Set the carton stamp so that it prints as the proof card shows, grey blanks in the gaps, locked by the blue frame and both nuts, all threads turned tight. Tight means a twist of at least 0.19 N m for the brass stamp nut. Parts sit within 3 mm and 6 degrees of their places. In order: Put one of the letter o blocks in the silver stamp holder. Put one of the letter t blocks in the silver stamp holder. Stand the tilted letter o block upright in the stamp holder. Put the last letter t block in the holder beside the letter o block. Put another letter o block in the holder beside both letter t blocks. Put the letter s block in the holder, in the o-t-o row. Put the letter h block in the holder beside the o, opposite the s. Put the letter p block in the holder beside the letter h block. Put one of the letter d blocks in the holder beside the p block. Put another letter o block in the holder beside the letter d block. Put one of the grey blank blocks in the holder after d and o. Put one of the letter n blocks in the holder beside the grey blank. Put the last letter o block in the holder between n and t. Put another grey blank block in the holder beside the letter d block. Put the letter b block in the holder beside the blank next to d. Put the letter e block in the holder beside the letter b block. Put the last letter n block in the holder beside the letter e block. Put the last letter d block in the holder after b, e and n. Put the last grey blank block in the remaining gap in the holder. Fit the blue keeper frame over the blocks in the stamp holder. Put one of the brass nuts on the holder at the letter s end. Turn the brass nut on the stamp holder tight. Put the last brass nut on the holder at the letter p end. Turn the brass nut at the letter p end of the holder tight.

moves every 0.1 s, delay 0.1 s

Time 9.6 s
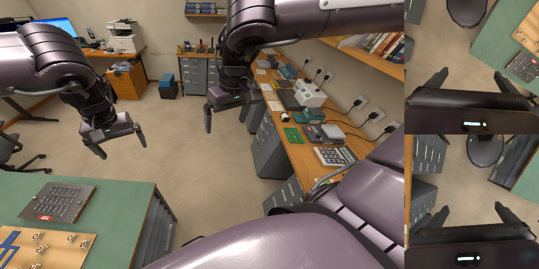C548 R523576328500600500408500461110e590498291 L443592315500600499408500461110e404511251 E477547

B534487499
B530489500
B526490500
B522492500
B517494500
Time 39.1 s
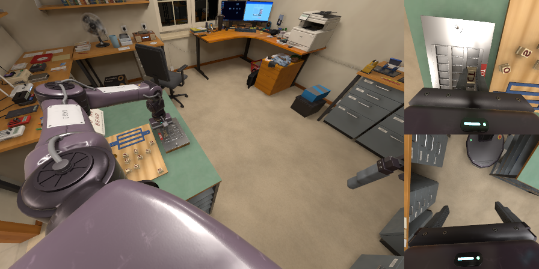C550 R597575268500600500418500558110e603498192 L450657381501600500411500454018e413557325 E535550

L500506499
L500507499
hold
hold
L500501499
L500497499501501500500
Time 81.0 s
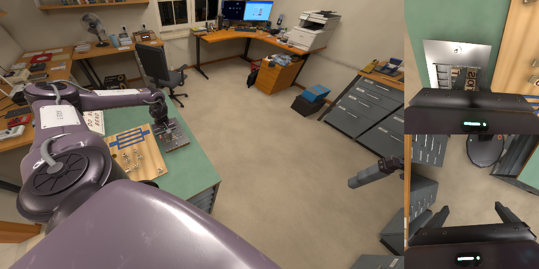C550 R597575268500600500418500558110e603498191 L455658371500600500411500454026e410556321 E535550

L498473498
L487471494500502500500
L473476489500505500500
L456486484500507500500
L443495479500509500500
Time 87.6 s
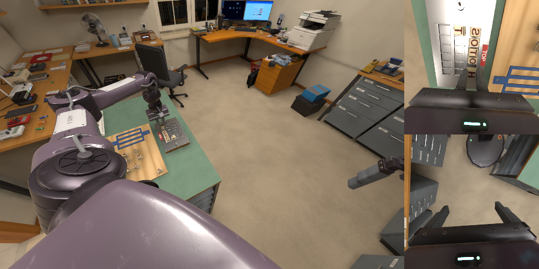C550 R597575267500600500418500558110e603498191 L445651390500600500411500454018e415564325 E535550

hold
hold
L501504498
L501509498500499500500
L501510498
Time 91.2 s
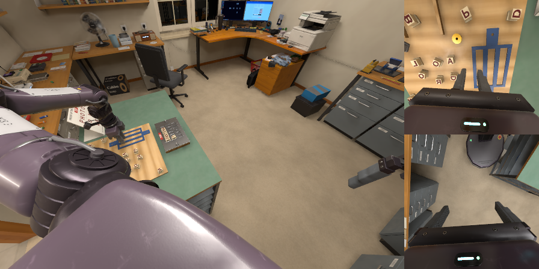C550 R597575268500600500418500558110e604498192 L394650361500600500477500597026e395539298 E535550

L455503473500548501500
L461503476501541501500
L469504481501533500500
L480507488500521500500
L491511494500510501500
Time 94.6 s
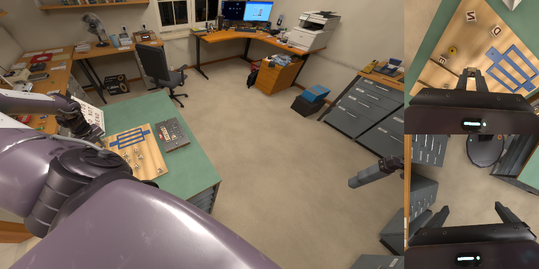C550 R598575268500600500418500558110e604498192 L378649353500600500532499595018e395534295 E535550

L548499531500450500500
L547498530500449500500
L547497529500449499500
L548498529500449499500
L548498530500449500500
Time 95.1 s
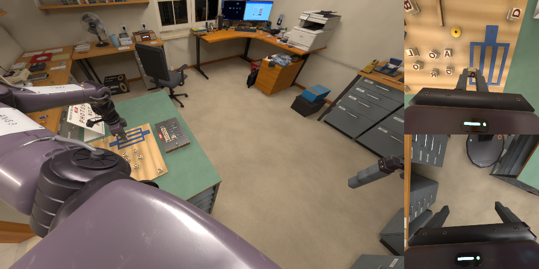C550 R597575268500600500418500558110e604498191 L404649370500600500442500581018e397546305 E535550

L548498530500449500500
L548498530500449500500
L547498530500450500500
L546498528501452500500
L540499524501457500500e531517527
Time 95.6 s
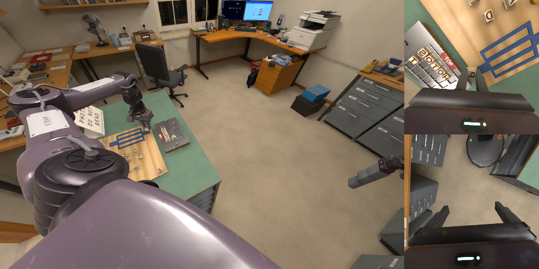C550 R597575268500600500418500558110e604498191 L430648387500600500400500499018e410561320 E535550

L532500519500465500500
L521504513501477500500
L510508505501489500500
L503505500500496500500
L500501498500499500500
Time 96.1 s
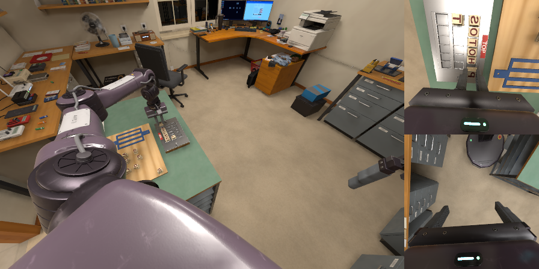C550 R597575267500600500418500558110e603498191 L442651395500600500411500454018e419565327 E535550

hold
hold
hold
L501503499
L501508499500499500500
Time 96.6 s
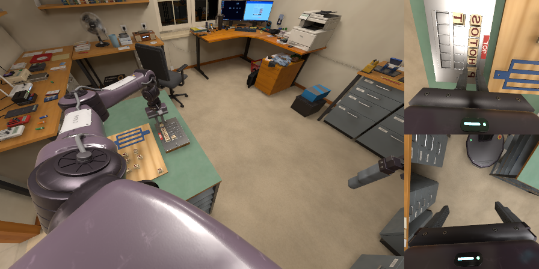C550 R597575267500600500418500558110e603498191 L442651395500600500411500454018e419566327 E535550

L501509498
L501508498
L501506498
L500505498
L500503498
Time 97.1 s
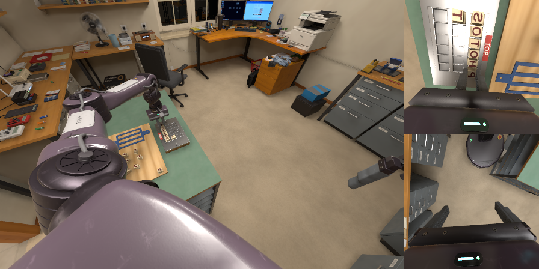C550 R597575267500600500418500558110e603498191 L443656395500600500412500453018e420567328 E535550

L500502498
hold
hold
hold
L500500498
L500502498500500500510
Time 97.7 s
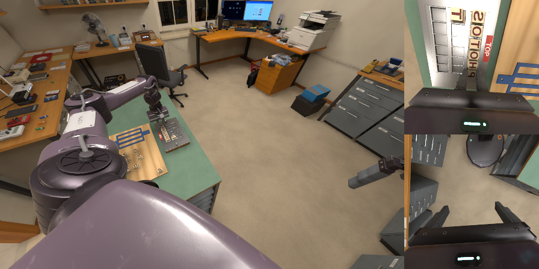C550 R597575267500600500418500558110e603498191 L442657395500600500412500453018e421568328 E535550

L500501498500500500508
hold
hold
L501497499
L501485499
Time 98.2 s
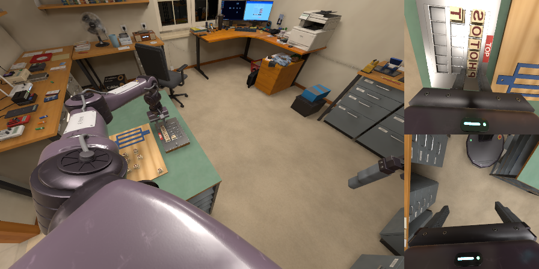C550 R597575267500600500418500558110e603498191 L442658395500600500412500453028e421568328 E535550

L499474496500502500500
L492473487501512500500
L485479477501525500500
L475491466500538500500
L469501458499548500500
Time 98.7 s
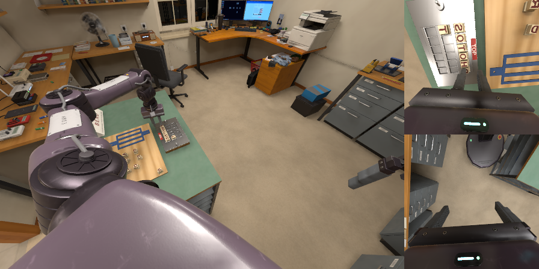C550 R597575267500600500418500558110e603498191 L436647386500600501401500487026e409560320 E535550

L468506455499552500500
L469506455500553500500
L469506455500552500500
L469506456500550500500e485474471
L473505462500544500500
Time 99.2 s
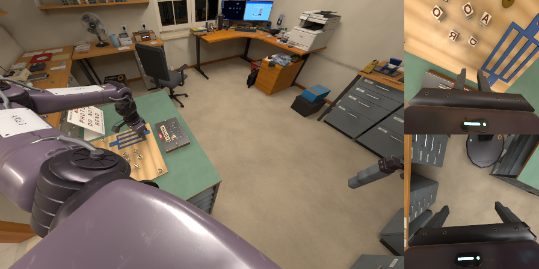C550 R597575268500600500418500558110e604498192 L418651363500600500434500575026e396544302 E535550

L479506470500536500500
L486509480500523500500
L493511490500511500500
L498507496500504500500
L500502499
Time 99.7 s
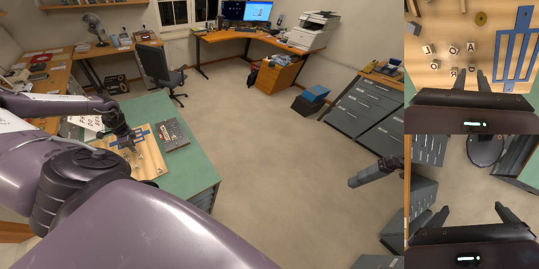C550 R597575268500600500418500558110e604498192 L412656354500600500467500594026e395539298 E535550

hold
hold
L500506498
L501513499
L501514499
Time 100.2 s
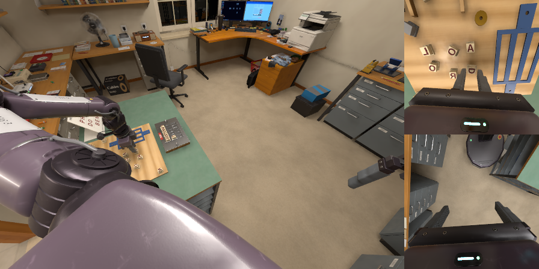C550 R597575268500600500418500558110e604498192 L412658354500600500467500594026e395539298 E535550

L500511499
L500506499
hold
L500499498
L500499498500500500487
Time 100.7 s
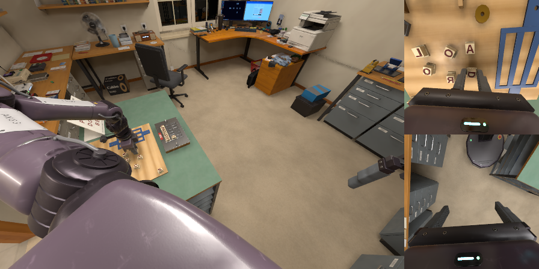C550 R597575268500600500418500558110e604498192 L412663354500600500467500594026e395542300 E535550

hold
hold
hold
hold
hold
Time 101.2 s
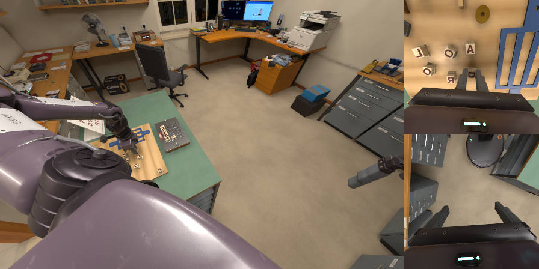C550 R597575268500600500418500558110e604498192 L412663354500600500467500594018e396542301 E535550

hold
L500499499500500500492
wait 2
L500487498
L501474499
L506468505500506500500
L513470513500514500500
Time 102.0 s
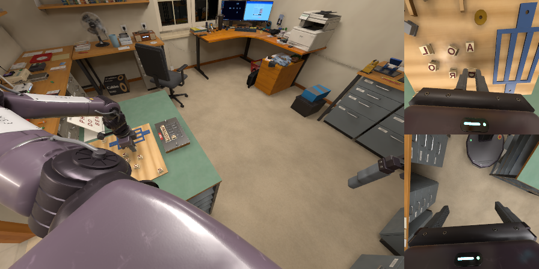C550 R597575268500600500418500558110e604498192 L413654355501600500471500596018e395538298 E535550

L526481529500527501500
L537493544500538501500
L543499550500544501500
L543499551500545500500
L542497549501545500500
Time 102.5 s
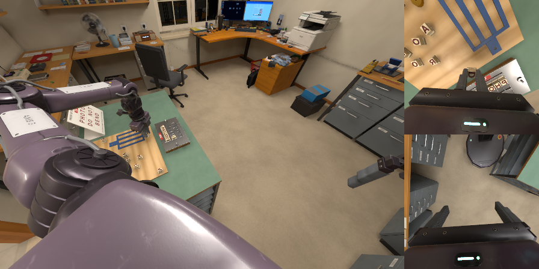C550 R597575268500600500418500558110e604498191 L432649378500600499538501592018e403555314 E535550

L541497546501545500500e544536539
L537498540501540501500e548523537
L531499534501533501500e545510530
L520504522501521500500
L509506511501511500500
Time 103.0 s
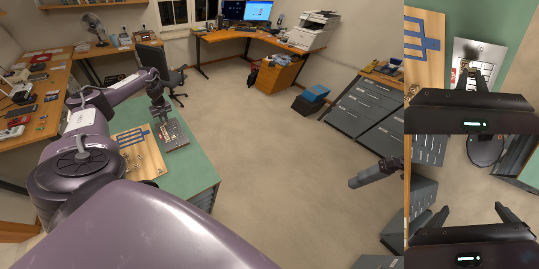C550 R597575267500600500418500558110e603498191 L449649398500600499587500550018e425566330 E535550

L502505502
hold
hold
hold
L501499499
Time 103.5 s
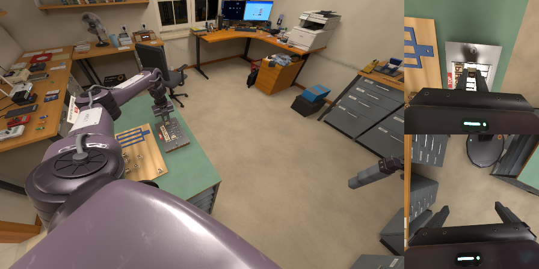C550 R597575267500600500418500558110e604498191 L450651399500600500589500546018e427567331 E535550

hold
hold
hold
hold
hold
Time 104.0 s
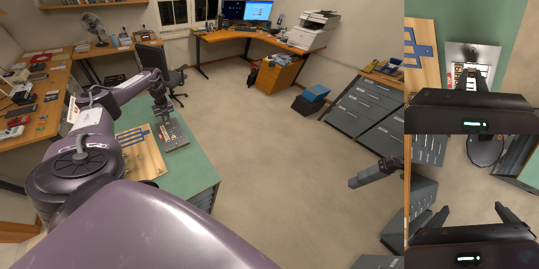C550 R597575267500600500418500558110e603498191 L450651399500600500589500546018e426567331 E535550

L501503497
L501508497
L501509497
L500508498
L500506498
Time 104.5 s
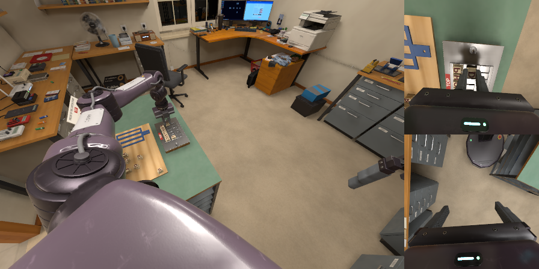C550 R597575267500600500418500558110e603498191 L450655399500600500589500546018e427568331 E535550

L500505498
L500503498
L500501498
hold
hold
L500501498
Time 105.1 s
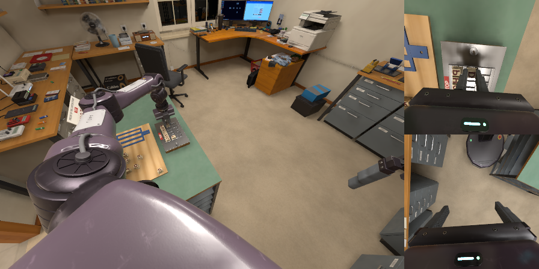C550 R597575267500600500418500558110e603498191 L450657399500600500589500546018e427569331 E535550

L500503498500501500510
L501502498500501500508
L501500499
hold
hold
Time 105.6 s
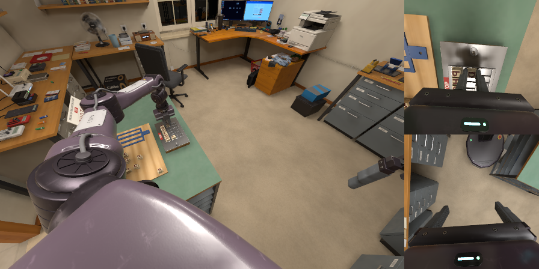C550 R597575267500600500418500558110e603498191 L450658399500600500589500546027e428570332 E535550

L500499498
L500496498
L500484498
L499473496
L494471485500501500500
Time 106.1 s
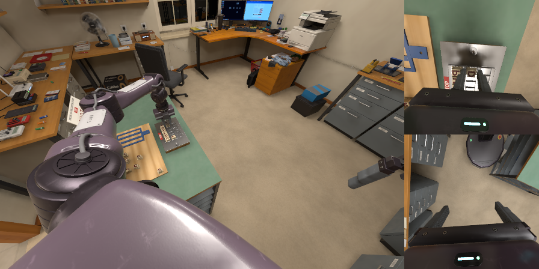C550 R597575267500600500418500558110e603498191 L450654399500600500589500546026e426568331 E535550

L488477471500503500500e468483483
L480490456500506500500e458479473
L475501444500508500500
L474505437500508500500
L475505437500508500500
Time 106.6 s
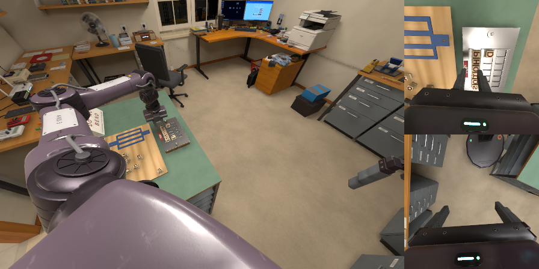C550 R597575267500600500418500558110e603498191 L441648378500600500593500537026e404555314 E535550

L475505438500508500500
L475505439499509499500
L475505440499509499500
L475505442500508500500
L478505449500506500500
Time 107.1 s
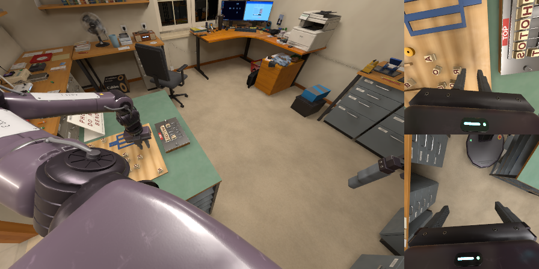C550 R597575268500600500418500558110e603498192 L428651349500600500597500523026e394540296 E535550

L483505459500505500500
L490509474500504500500
L495511488
L499507496
L499502498
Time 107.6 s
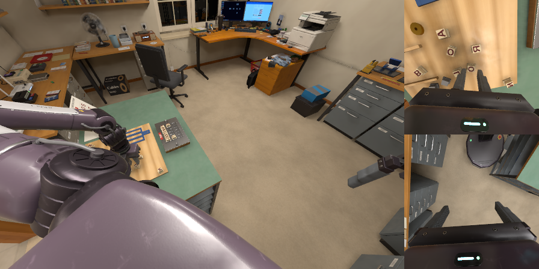C550 R597575268500600500418500558110e604498192 L420656331500600500599500515026e393531287 E535550

hold
L500499498
L501500498
L501507499500499500500
L500513499
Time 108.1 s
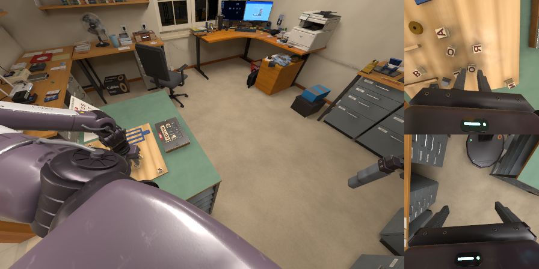C550 R597575268500600500418500558110e604498192 L420657330500600500599500515026e393532288 E535550

L500515499
L500512499
L500506498
hold
hold
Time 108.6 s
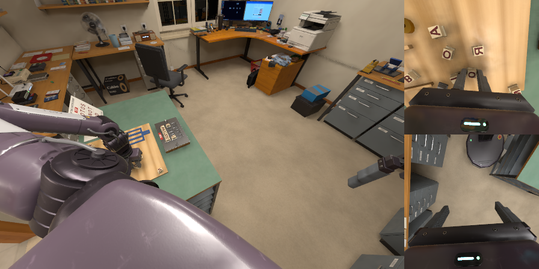C550 R597575268500600500418500558110e604498192 L420663330500600500599500516026e393534291 E535550

L500499499500500500487
hold
hold
hold
hold
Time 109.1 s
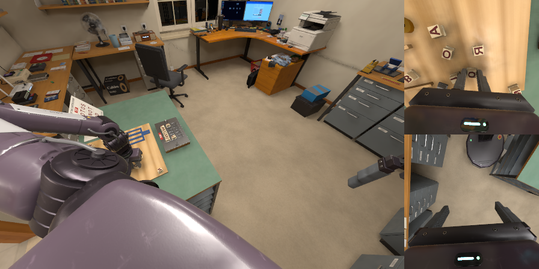C550 R597575268500600500418500558110e604498192 L420663330500600500599500516019e393534291 E535550

hold
L500499498500500500492
hold
L500499499
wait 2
L501487499
L501475500e497491484
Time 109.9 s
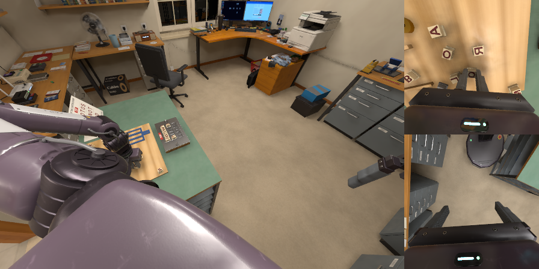C550 R597575268500600500418500558110e604498192 L420661330500600500599500516018e393533290 E535550

L503469505500499500500
L507470514500497500500
L515481533500495500500
L524493549500493500500
L533498554500492500500
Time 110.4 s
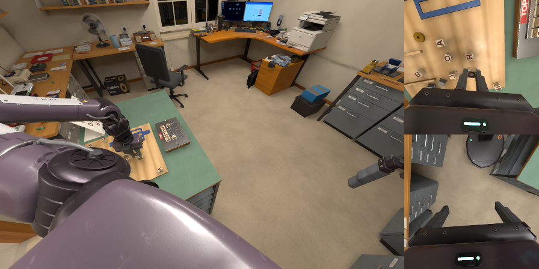C550 R597575268500600500418500558110e604498193 L425649342500600500598500521018e393533290 E535550

L538499553500492500500
L537498552500492500500
L533497553501492500500
L528496556501492501500
L525497556501492501500e540534541
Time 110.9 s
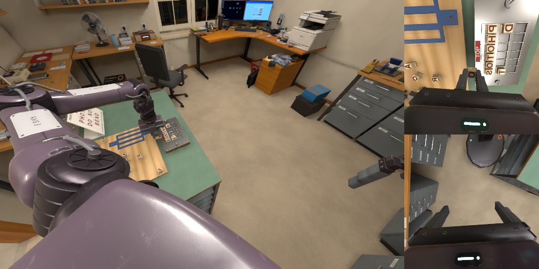C550 R597575268500600500418500558110e603498191 L445648375500600500593500538018e405557317 E535550

L521499550501493500500
L516500541501495500500
L509505525500497501500
L504507512501498501500
L501505503
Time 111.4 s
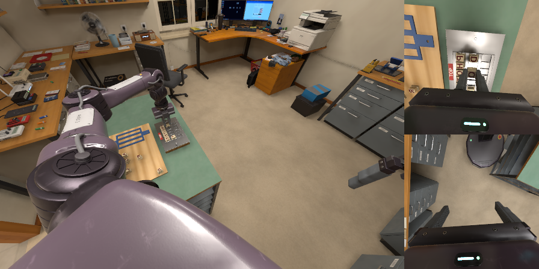C551 R597575267500600500418500558110e603498191 L453650393500600499589501546018e421565328 E535550

hold
hold
hold
hold
hold
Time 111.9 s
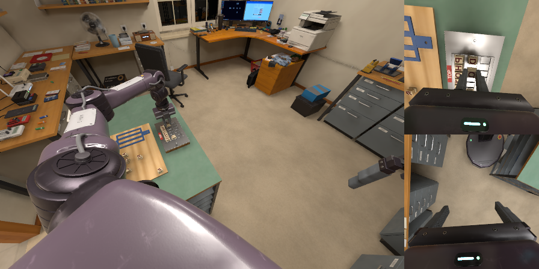C550 R597575267500600500418500558110e603498191 L453651394500600500589500546018e422566329 E535550

hold
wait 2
L500503498
L500508499
L501510499
L501508499
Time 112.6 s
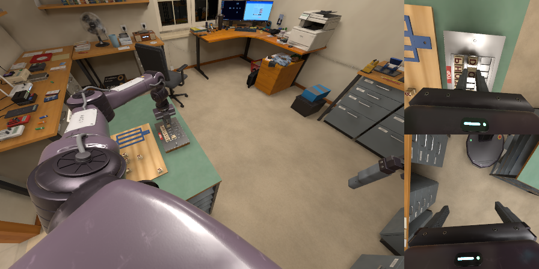C550 R597574267500600500418500558110e603498191 L453653394500600500589500546018e422567329 E535550

L500506498
L500504498
L500503498
hold
L500500499
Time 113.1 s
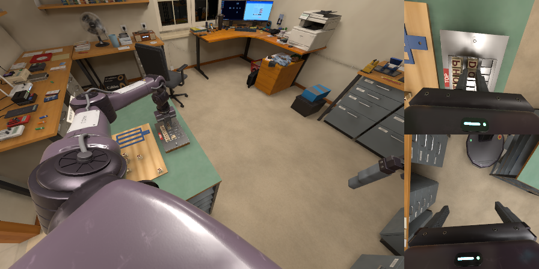C550 R597575267500600500418500558110e603498191 L453657394500600500589500546018e423568329 E535550

hold
hold
L500501498
L500503498500500500510
L500502498500500500508
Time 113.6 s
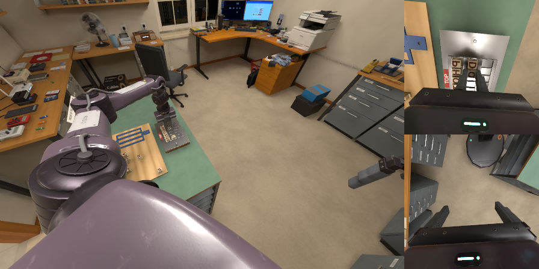C550 R597575267500600500418500558110e603498191 L453657394500600500589500546018e423569329 E535550

hold
hold
hold
hold
L500496499
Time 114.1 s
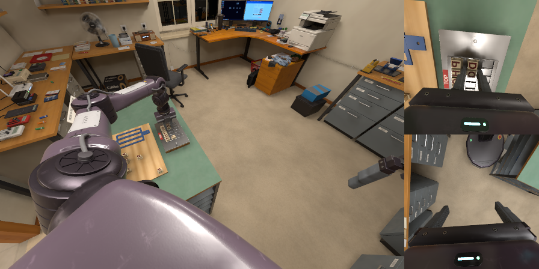C550 R597575267500600500418500558110e603498191 L453658394500600500589500546026e423569329 E535550

L500484499
L499473496
L494472485500497500500
L487477471500493500500
L478488456500490500500
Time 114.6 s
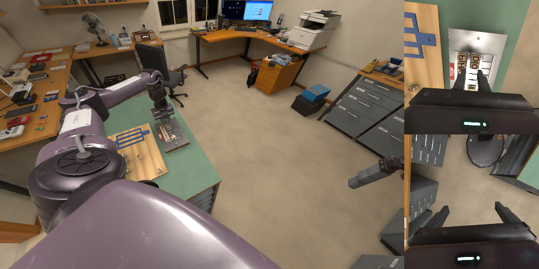C551 R597575267500600500418500558110e603498191 L450647388500600500586500550026e415563324 E535550

L472499445500488500500
L470503439500487499500
L471503438500486499500
L472504439500486500500
L472504440499487500500e483466461
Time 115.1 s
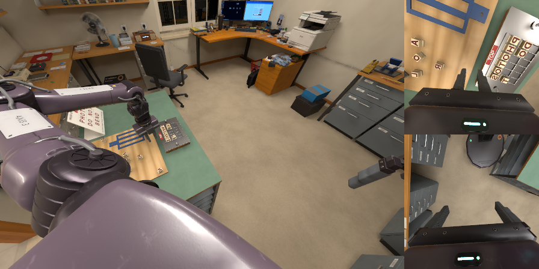C550 R597574268500600500418500558110e604498192 L434648357499600501571500570026e397544303 E535550

L471503440499487499500e487469459
L471503440500486499500e491469457
L470504439500486500500e495469457
L470504439500487500500e499473459
L471503440500487500500e502475459
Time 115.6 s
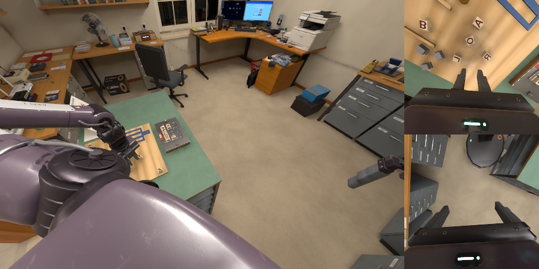C550 R597575268500600500418500558110e604498192 L419651328500600500553500585026e392530284 E535550

L473503443500487500500e505478463
L476504450500489500500e506483469
L480505460500491500500e505489477
L487508475499494500500
L494511487
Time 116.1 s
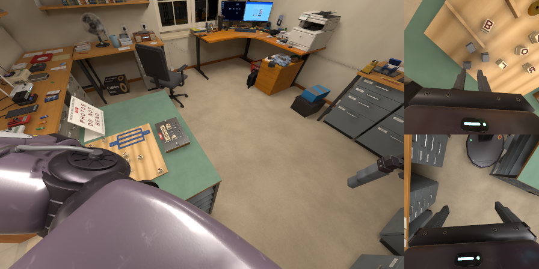C550 R597575268500600500418500558110e604498193 L406654301500600500533500594026e394519265 E535550

L498508495500499500500
hold
L500499499500500500500
hold
L500500498
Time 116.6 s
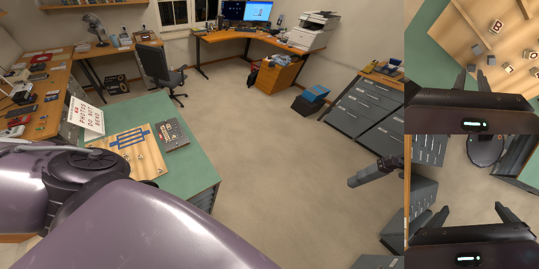C550 R597575268500600500418500558110e604498192 L405656300500600500532500595026e394520266 E535550

L500506498500501500500
L499513499
L499514500500501500500
L500512499
L501506498
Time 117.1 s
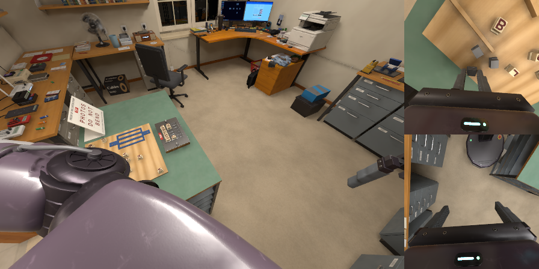C550 R597575268500600500418500558110e604498192 L405662300500600500534500594026e392524270 E535550

L500501499
L500499499
L500499499500500500487
hold
hold
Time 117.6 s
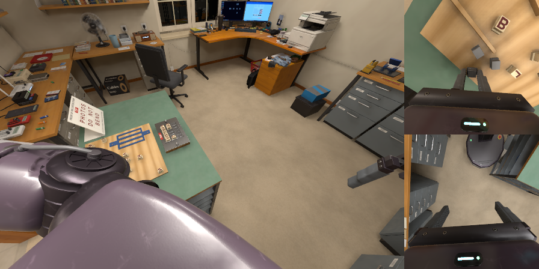C550 R597575268500600500418500558110e604498192 L405663300500600500534500594026e392525270 E535550

hold
hold
hold
hold
L501499498501500500492
hold
